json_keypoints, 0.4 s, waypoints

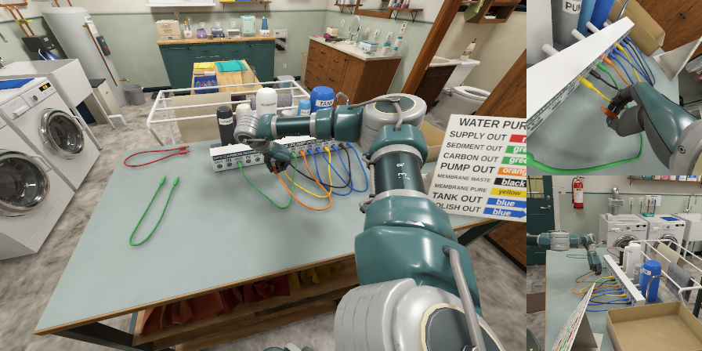R 523 -396 916, 7 3 -100, -25 -97 -4, 9, tips 16 36 123, 23 61 124, 6 59 124, -10 43 56, -22 42 51. Base. Head -36 43. Camera 120 -53 1378, 59 -43 -68, -59 -81 0
{"arm": {"points": [514.7, -399.5, 1036.0, 527.1, -382.7, 917.0, 519.9, -410.3, 915.8], "thumb": [15.9, 36.5, 123.1], "index": [23.3, 60.8, 124.5], "middle": [5.9, 59.2, 124.4], "ring": [-9.7, 42.6, 56.4], "little": [-22.0, 41.7, 51.0]}, "base": [0.0, 0.0, 0.000], "head": [-0.627, 0.749]}

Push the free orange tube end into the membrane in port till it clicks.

{"arm": {"points": [563.2, -415.5, 1018.4, 573.5, -402.5, 899.1, 568.7, -421.9, 898.3], "thumb": [17.1, 51.3, 117.5], "index": [22.3, 53.7, 121.8], "middle": [5.5, 50.9, 120.9], "ring": [-9.8, 42.4, 56.5], "little": [-21.3, 40.8, 51.5]}, "base": [0.1, 0.0, 0.000], "head": [-0.626, 0.749]}
